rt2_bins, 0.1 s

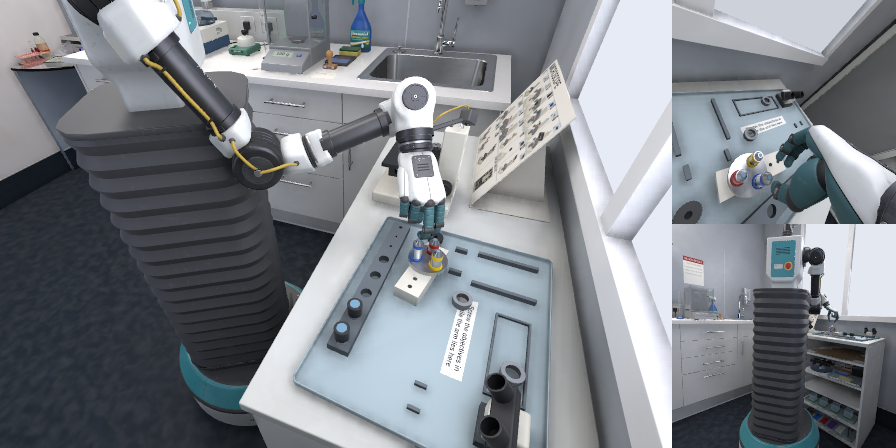R 457 -333 953, 0 1 -100, -6 -100 -1, 27, tips 13 26 124, 24 68 125, 6 67 125, -10 40 61, -22 40 56. Base. Camera 224 -801 1382, 11 76 -65, 99 -16 -3

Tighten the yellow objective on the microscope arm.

0 129 127 128 127 128 149 185 128 128 128 128 128 128 128 128 128 128 128 128 128 128 128 128 128 128
